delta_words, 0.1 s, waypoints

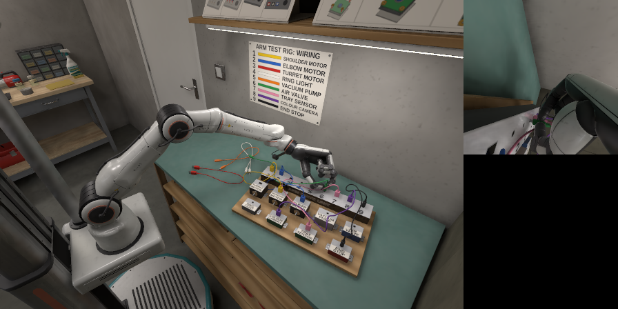R 320 657 623, 22 50 -84, 97 -3 24, 0, tips 24 53 155, 26 78 157, 9 64 90, -14 61 80, -31 59 72. Base. Camera 731, -4 60 80, 100 7 0

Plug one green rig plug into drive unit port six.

R down 2 tipaway 0t504522488i504479487m500500501r500500500l501500500 B500500500
